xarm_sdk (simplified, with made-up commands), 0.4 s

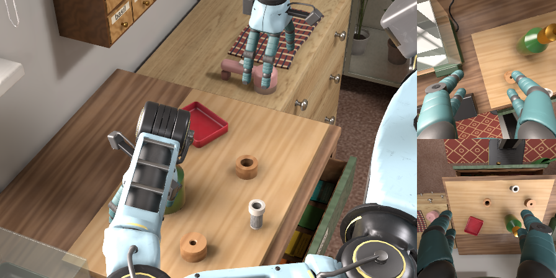R 388 -251 321, 0 0 -100, 0 100 0, 112, tips 19 -66 131, 19 66 131, -19 66 131, -19 -66 131. L 475 98 219, 28 -7 -96, -26 -97 0, 81, tips 19 51 133, 19 -47 134, -19 -47 134, -19 47 134. Camera 22 765 1073, 33 -67 -66, -91 -42 -2
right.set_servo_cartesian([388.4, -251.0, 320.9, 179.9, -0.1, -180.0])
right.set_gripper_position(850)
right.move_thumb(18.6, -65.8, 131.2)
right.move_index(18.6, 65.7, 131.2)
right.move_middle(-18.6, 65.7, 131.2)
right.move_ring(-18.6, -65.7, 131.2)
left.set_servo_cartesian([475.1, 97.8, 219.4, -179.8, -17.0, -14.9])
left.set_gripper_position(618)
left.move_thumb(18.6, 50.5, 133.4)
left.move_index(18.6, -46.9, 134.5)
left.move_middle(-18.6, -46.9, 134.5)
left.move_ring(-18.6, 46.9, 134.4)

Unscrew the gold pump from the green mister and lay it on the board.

right.set_servo_cartesian([388.5, -250.8, 320.9, 179.9, -0.1, -180.0])
left.set_servo_cartesian([488.3, 62.2, 185.3, -180.3, -38.8, -32.9])
left.set_gripper_position(773)
left.move_thumb(18.6, 59.5, 131.4)
left.move_index(18.6, -58.9, 131.5)
left.move_middle(-18.6, -58.9, 131.5)
left.move_ring(-18.6, 58.9, 131.4)
